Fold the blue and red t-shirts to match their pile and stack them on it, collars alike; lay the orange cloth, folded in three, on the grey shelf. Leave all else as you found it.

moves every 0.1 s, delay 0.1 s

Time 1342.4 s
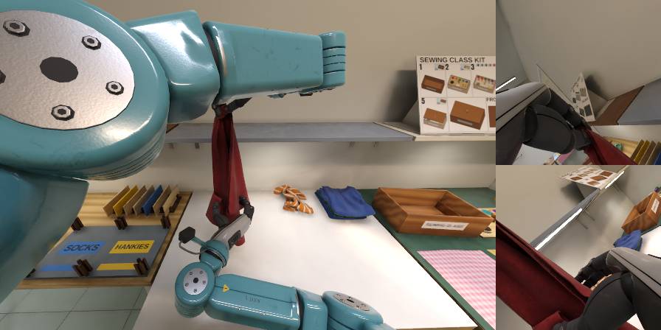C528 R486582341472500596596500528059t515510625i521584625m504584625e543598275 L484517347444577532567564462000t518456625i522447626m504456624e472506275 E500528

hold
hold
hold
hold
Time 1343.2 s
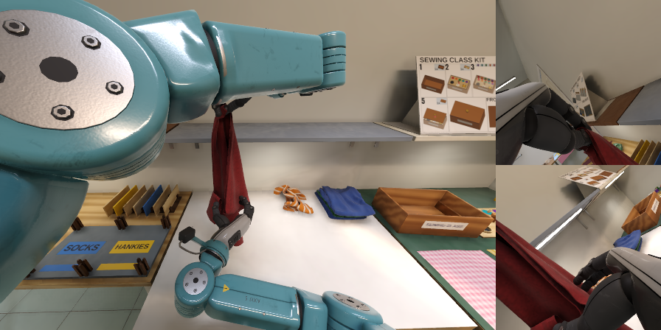C528 R486582341472500596596500528059t515510625i521584625m504584625e543598276 L484517347444577532567564462000t518456625i522447626m504456624e472506276 E500528

hold
hold
hold
hold
hold
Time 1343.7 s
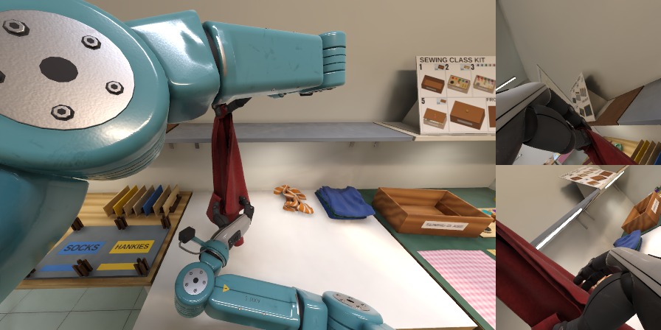C528 R486582341472500596596500528059t515510625i521584625m504584625e543598276 L484517347444577532567564462000t518456625i522447626m504456624e472506276 E500528

hold
hold
hold
hold
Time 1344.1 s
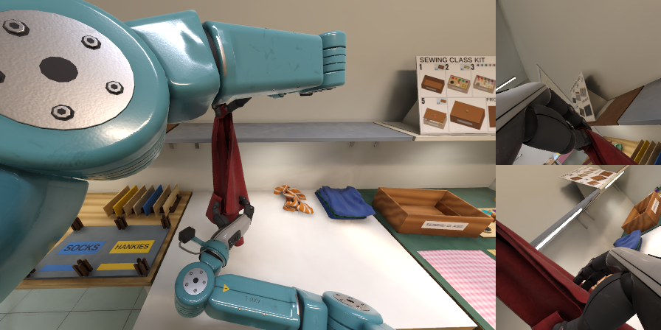C528 R486582341472500596596500528059t515510625i521584625m504584625e543598276 L484517347444577532567564462000t518456625i522447626m504456624e472506276 E500528

hold
hold
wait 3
R501499499t500505499i500495500m500496500
R502499499m500495500
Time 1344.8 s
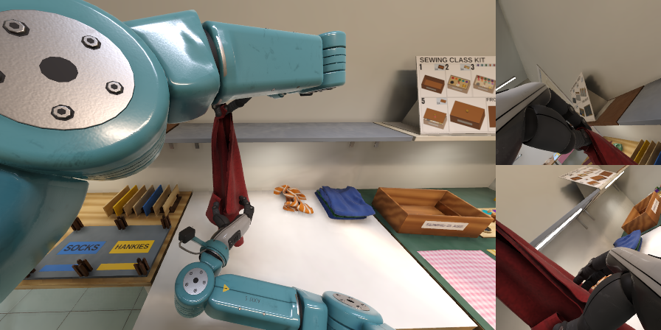C528 R486582340472500596596500528059t515510625i521584625m504584625e543598276 L484517347444577532567564462000t518456625i522447626m504456624e472506276 E500528

R503499498t500505500i500495500
R504499497t500505500i500495500m500495500
R503499497i500495500m500495500
R501499497t500504500i500495500m500495500
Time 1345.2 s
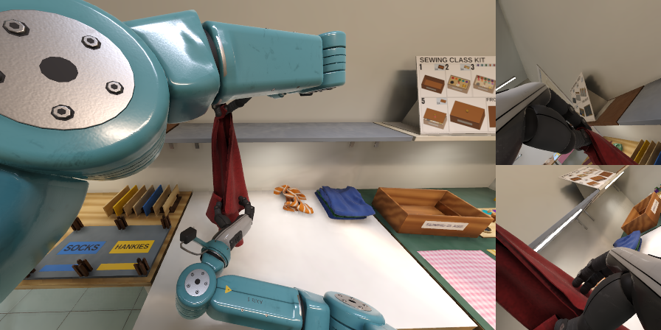C528 R488581339472500596596500528046t515516624i521577625m504578625e544598275 L484517347444577532567564462000t518456625i522447626m504456624e472506276 E500528

R500499497t500503500i500495500m500495500
R500499497t500503500i500495500m500495500
R500499497t500504500i500495500m500495500
R500500497i500495500m500495500
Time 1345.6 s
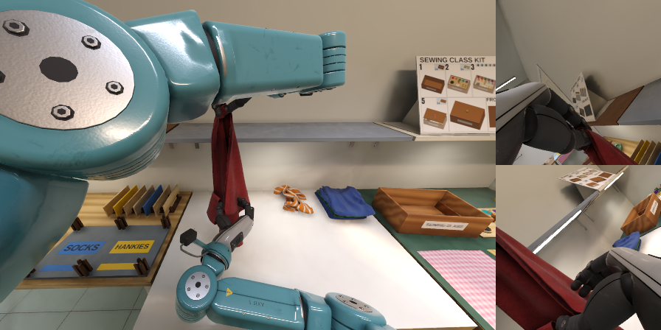C528 R488581338472500596596500528037t516520624i521571625m504571625e544599275 L484517347444577532567564462000t518456625i522447626m504456624e472506276 E500528

R499500497t500504500i500495500m500496500
R498500497t499504500i500495500m500496500
R498500497t499504500i500495500m500495500
R498500498t500504500i500495500
